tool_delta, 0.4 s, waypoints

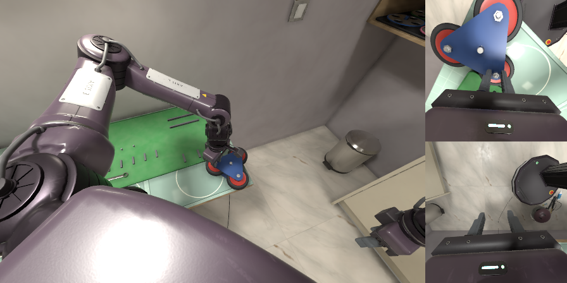R 408 501 55, -1 100 0, -91 0 -42, 50. L 14 619 342, 0 100 0, -61 0 -79, 21. Base. Head 30 54. Camera 1475, 0 81 59, 100 0 0

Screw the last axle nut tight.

R499500500 L499499501500500393501 B500500500 E500500
